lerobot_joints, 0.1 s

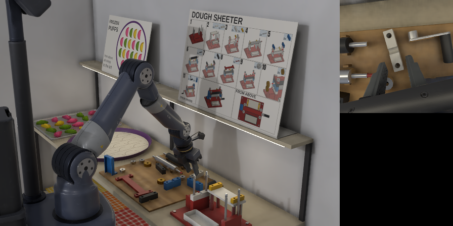R joints -22 53 82 1 23 -2, 593 214 849, 34 14 -93, 39 -92 0, 34. Torso joints 514. Base. Camera -227 -1352 1669, 40 87 -31, 91 -42 0
{"j1.pos": -21.6, "j2.pos": 52.7, "j3.pos": 81.8, "j4.pos": 1.2, "j5.pos": 23.5, "j6.pos": -2.2, "grip.pos": 31, "t1.pos": 514.4, "forward.pos": 0.0, "left.pos": 0.0, "turn_left.pos": 0.0}

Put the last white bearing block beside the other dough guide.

{"j1.pos": -21.6, "j2.pos": 54.7, "j3.pos": 80.7, "j4.pos": 1.3, "j5.pos": 22.5, "j6.pos": -2.2, "grip.pos": 31, "t1.pos": 514.4, "forward.pos": 0.0, "left.pos": 0.1, "turn_left.pos": 0.0}
